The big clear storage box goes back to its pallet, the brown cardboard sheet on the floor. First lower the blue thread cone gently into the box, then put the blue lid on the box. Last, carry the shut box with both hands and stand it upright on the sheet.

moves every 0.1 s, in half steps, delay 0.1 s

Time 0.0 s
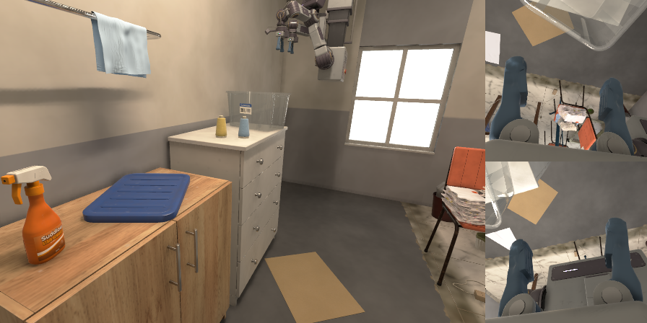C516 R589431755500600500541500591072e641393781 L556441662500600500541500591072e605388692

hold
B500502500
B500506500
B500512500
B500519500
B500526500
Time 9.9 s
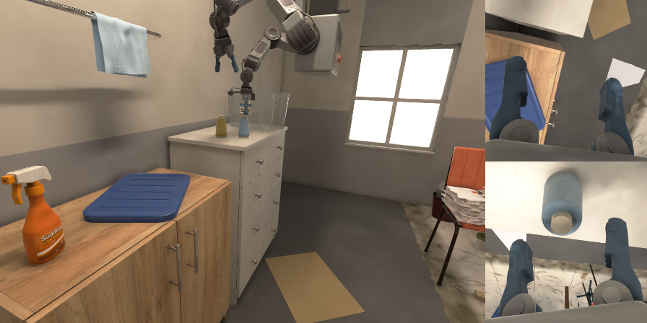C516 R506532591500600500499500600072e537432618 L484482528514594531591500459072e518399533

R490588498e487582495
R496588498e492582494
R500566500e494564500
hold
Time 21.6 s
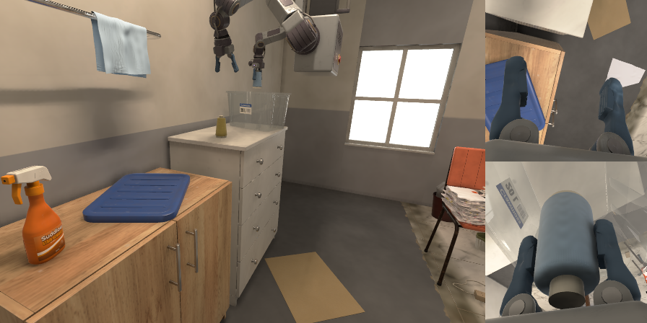C516 R525485692501600500565500576052e572413659 L484482528514594531591500459072e519399533

R500646500
R500648500
R501648499
R501648499
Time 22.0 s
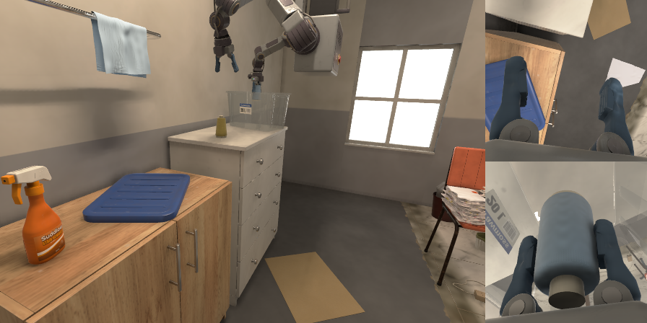C516 R525507692501600500565499576052e570424664 L484482528514594531591500459072e519399533

R503646500
R501636501
R500622500
R500600500
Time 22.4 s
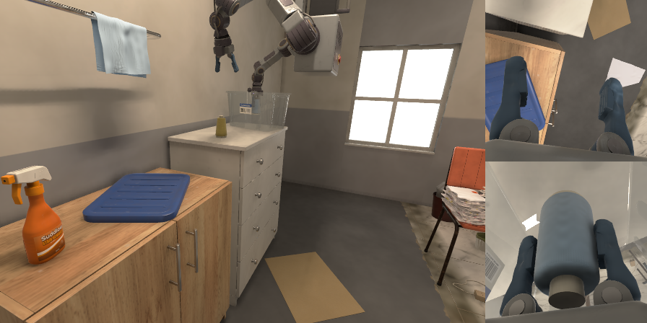C516 R525530692501600500565500576052e565437666 L484482528514594531591500459072e519399533

R500582500
R500566500
R500554500501500501520
R500536500
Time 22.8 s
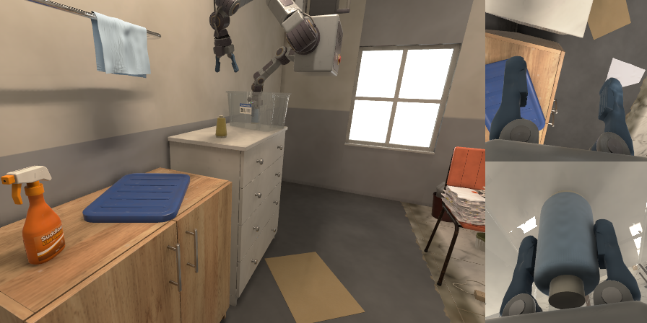C516 R525544692500600500566500576052e562448665 L484482528514594531591500459072e519399533

hold
hold
hold
hold
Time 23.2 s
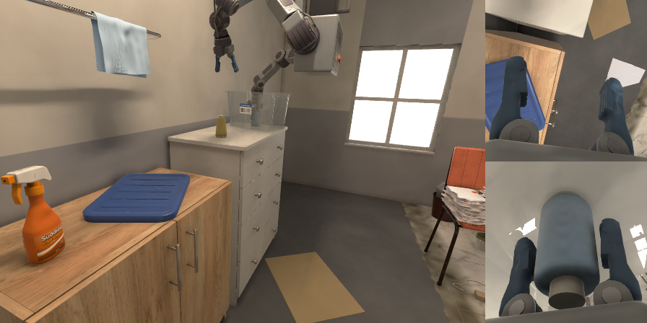C516 R525549692500600500566500576066e562452664 L484482528514594531591500459072e519399533

R500496500
R500472500
R500440500e517454512
R500400500
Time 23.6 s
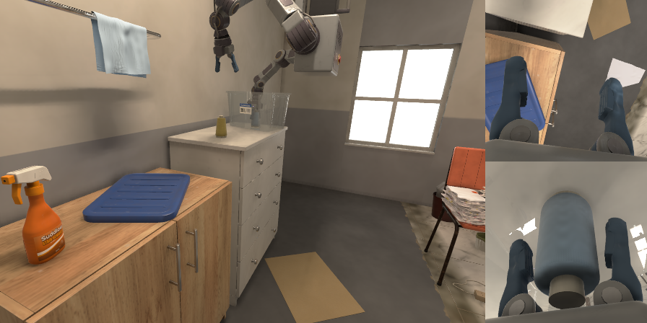C516 R525548692500600500566500576072e562451665 L484482528514594531591500459072e519399533

R500372500
R500354500
R500346500
R501344499
